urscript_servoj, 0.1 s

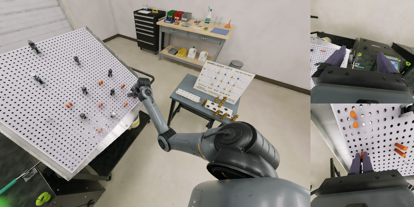R joints 30 0 28 92 16 -90 47, 615 -453 1002, 51 -2 -86, 86 -3 51, 10. L joints -11 145 40 115 -75 55 149, 383 261 1338, 0 0 -100, 0 100 0, 94. Torso joints 485. Base. Head -60 52. Camera 198 -65 1611, 31 -53 -79, -86 -51 0
servoj([0.5173, 0.0043, 0.4885, 1.5999, 0.2876, -1.5749, 0.8250]) # right
rq_move(227) # right
servoj([-0.1959, 2.5387, 0.6962, 2.0016, -1.3068, 0.9627, 2.5999]) # left
rq_move(0) # left
set_torso([0.485])
set_base([0.000, 0.000, 0.0000])
set_head([-1.0400, 0.9122])

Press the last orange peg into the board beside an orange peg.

servoj([0.5214, -0.0022, 0.4916, 1.5737, 0.2863, -1.5480, 0.8230]) # right
rq_move(254) # right
set_base([0.000, 0.000, -0.0003])
set_head([-1.0381, 0.9123])
